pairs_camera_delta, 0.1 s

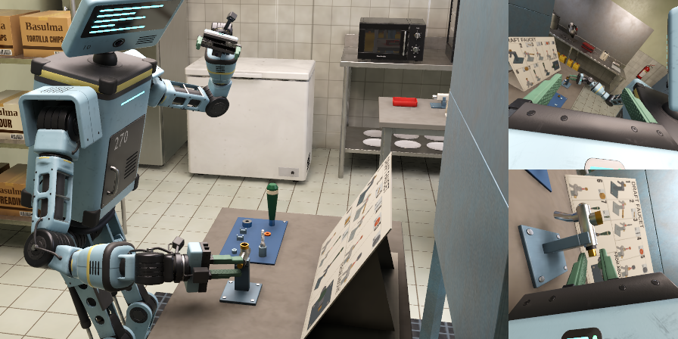R -42 233 1489, 96 2 28, 13 -92 -37, 25. L -113 -369 1923, -1 46 -89, -97 -24 -11, 110. Base. Camera 823, 1 -94 -35

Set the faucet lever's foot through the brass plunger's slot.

R: position x=-5 y=+0 z=-1 rotation rx=+0.2 ry=-0.3 rz=+0.1 | L: position x=+0 y=+0 z=+0
